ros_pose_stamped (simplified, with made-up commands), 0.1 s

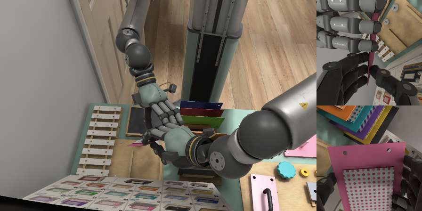R 475 -84 178, 67 49 -56, 17 62 76, 106, tips 0 -63 145, 23 61 146, 0 61 147, -23 60 147. L 539 -89 238, -28 -70 -66, 63 39 -67, 0, tips 0 9 145, 23 -8 147, 0 -8 147, -23 -8 147. Base. Camera 793 0 783, -55 -17 -82, -26 96 -2
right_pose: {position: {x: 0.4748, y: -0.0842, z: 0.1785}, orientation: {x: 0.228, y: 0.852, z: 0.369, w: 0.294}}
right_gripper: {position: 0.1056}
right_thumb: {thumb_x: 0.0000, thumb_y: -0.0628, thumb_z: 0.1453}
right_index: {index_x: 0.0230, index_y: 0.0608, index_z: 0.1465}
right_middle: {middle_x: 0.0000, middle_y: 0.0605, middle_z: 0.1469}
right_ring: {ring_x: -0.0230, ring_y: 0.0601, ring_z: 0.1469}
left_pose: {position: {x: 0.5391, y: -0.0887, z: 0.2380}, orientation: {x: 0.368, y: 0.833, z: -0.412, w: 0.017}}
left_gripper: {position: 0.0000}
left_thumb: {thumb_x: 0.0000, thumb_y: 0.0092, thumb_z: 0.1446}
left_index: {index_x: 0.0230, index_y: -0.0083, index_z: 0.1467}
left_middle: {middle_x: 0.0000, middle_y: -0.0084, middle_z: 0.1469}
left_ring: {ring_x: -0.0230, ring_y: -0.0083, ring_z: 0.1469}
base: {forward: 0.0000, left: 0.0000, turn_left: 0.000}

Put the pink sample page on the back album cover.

right_pose: {position: {x: 0.4745, y: -0.0849, z: 0.1777}, orientation: {x: 0.227, y: 0.852, z: 0.369, w: 0.294}}
right_gripper: {position: 0.0907}
right_thumb: {thumb_x: 0.0000, thumb_y: -0.0553, thumb_z: 0.1465}
right_index: {index_x: 0.0230, index_y: 0.0575, index_z: 0.1475}
right_middle: {middle_x: 0.0000, middle_y: 0.0578, middle_z: 0.1475}
right_ring: {ring_x: -0.0230, ring_y: 0.0566, ring_z: 0.1473}
left_pose: {position: {x: 0.5388, y: -0.0895, z: 0.2373}, orientation: {x: 0.368, y: 0.833, z: -0.412, w: 0.017}}
left_gripper: {position: 0.0105}
left_thumb: {thumb_x: 0.0000, thumb_y: 0.0172, thumb_z: 0.1446}
left_index: {index_x: 0.0230, index_y: -0.0153, index_z: 0.1467}
left_middle: {middle_x: 0.0000, middle_y: -0.0154, middle_z: 0.1469}
left_ring: {ring_x: -0.0230, ring_y: -0.0153, ring_z: 0.1469}
base: {forward: -0.0001, left: -0.0001, turn_left: 0.000}
